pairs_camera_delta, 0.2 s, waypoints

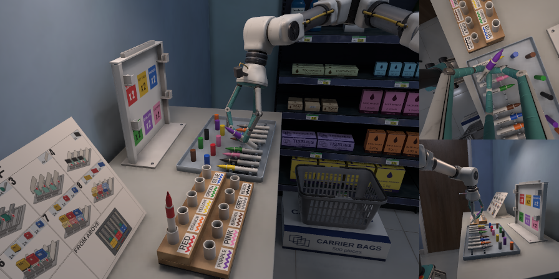R 91 -5 843, -17 98 13, -40 -18 90, 9, tips 0 -18 199, 5 4 198, -6 4 198. Base. Camera 487, -3 -89 -46

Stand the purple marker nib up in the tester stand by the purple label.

position x=-20 y=+24 z=-59 rotation rx=-6.7 ry=-11.2 rz=+3.6 grip=-9 thumb thumb_x=+0 thumb_y=+15 thumb_z=-5 index index_x=-6 index_y=-12 index_z=-4 middle middle_x=+4 middle_y=-10 middle_z=-3 | base forward=+0 left=+0 turn_left=+0.0
